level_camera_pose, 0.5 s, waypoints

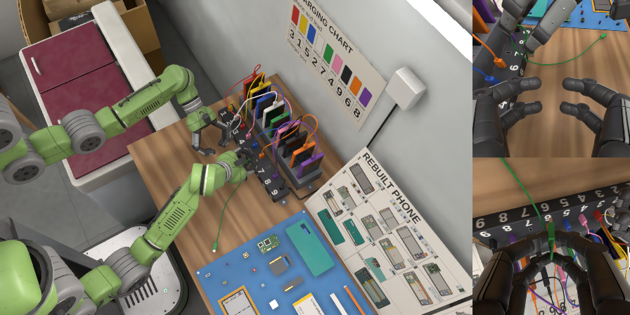R 19 1059 473, 46 71 53, -49 -29 82, 2, tips 18 -8 145, 18 10 146, -18 5 147, -18 -4 147. L -74 1079 519, 45 63 -63, -82 2 -57, 24, tips 18 20 130, 18 -20 130, -18 -19 131, -18 20 131. Base. Camera 1172, -1 91 42, 100 2 0
R505765368546571553451471582002t500500500i500500500m500500500r500500500 L481770380545563437418502443024t500500500i500500500m500500500r500500500 B500500500

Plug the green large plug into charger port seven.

R521769370558574534450499587000t500528482i500459470m500458466r500542465 L484778375563538432426501433024m500499499r500500499
